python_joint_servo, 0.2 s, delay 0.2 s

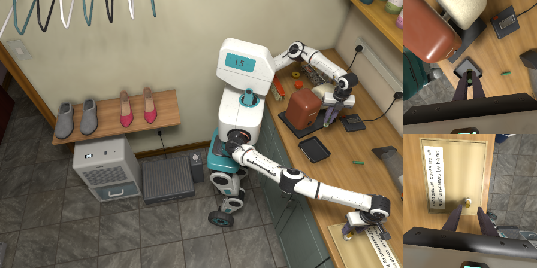R joints 116 37 -126 32 -63 97 -117, 577 -481 99, 0 0 -100, -96 -29 0, 47. L joints 136 3 -117 63 -40 95 -38, 470 21 208, 0 1 -100, 100 3 0, 13. Torso joints 389. Base. Camera 104 -977 1310, -17 57 -80, 97 23 -5
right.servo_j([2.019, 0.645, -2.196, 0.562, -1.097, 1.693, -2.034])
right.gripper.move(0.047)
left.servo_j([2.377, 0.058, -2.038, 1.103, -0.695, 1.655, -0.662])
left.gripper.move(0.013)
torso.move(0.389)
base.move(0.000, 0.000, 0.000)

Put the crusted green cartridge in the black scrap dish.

right.servo_j([2.020, 0.646, -2.197, 0.564, -1.097, 1.693, -2.033])
left.servo_j([2.310, 0.002, -2.051, 1.279, -0.724, 1.442, -0.501])
left.gripper.move(0.000)
